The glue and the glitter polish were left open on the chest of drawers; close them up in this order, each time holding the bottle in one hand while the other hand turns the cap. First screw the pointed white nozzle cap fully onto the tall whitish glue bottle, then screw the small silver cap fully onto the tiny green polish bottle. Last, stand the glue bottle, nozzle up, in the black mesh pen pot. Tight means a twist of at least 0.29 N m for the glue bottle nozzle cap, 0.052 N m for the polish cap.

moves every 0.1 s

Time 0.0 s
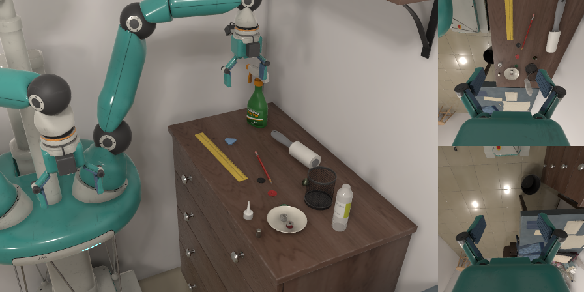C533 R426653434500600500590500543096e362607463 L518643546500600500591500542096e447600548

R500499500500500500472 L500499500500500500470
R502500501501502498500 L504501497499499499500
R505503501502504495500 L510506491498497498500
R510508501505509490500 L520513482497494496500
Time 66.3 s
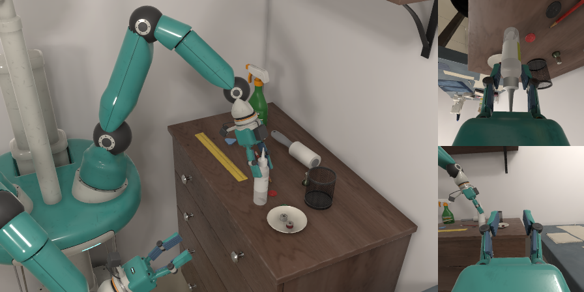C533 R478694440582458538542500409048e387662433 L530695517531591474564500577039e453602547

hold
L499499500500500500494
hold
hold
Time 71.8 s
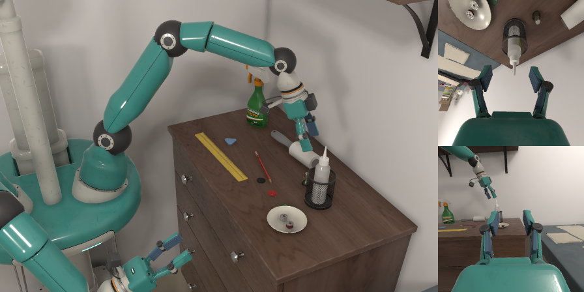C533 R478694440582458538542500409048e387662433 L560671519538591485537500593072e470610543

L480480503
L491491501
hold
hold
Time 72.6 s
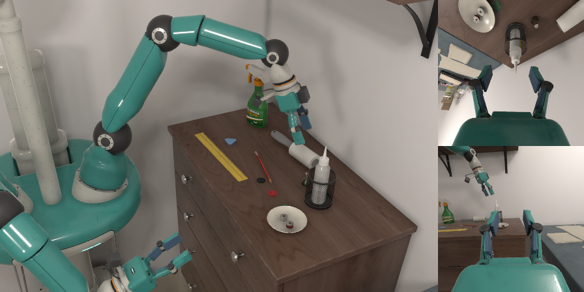C533 R478694440582458538542500409048e387662433 L556668520538591485537500593072e464606544

hold
hold
hold
hold
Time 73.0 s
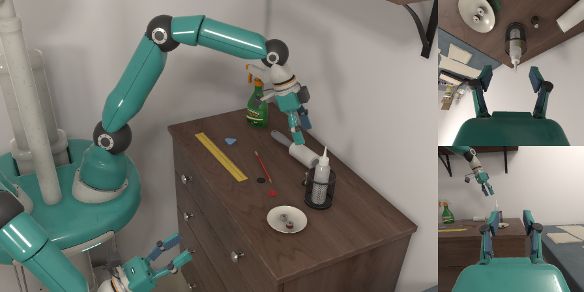C533 R478694440582458538542500409048e387662433 L556668520538591485537500593072e464606544

done
